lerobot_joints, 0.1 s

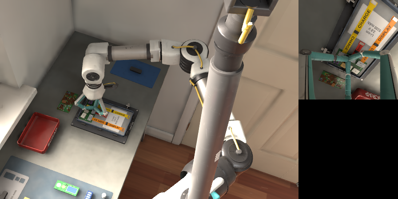R joints 107 29 -103 83 -84 81 110, 617 -65 777, 0 0 -100, -55 84 0, 0, tips 0 -5 164, 4 2 164, -5 2 165. Torso joints 208. Camera -29 344 2037, 37 -42 -83, -62 -77 11
{"j1.pos": 106.9, "j2.pos": 29.2, "j3.pos": -102.9, "j4.pos": 83.0, "j5.pos": -83.9, "j6.pos": 80.7, "j7.pos": 109.7, "grip.pos": 0, "thumb_x.pos": 0.0, "thumb_y.pos": -4.6, "thumb_z.pos": 163.8, "index_x.pos": 4.4, "index_y.pos": 2.1, "index_z.pos": 164.5, "middle_x.pos": -4.5, "middle_y.pos": 1.9, "middle_z.pos": 164.7, "t1.pos": 207.8}

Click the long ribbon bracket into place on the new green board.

{"j1.pos": 108.2, "j2.pos": 29.4, "j3.pos": -102.2, "j4.pos": 83.3, "j5.pos": -83.1, "j6.pos": 82.2, "j7.pos": 109.8, "grip.pos": 0, "thumb_x.pos": 0.0, "thumb_y.pos": -8.7, "thumb_z.pos": 167.8, "index_x.pos": 7.5, "index_y.pos": 4.1, "index_z.pos": 167.4, "middle_x.pos": -7.5, "middle_y.pos": 3.9, "middle_z.pos": 167.7, "t1.pos": 208.2}
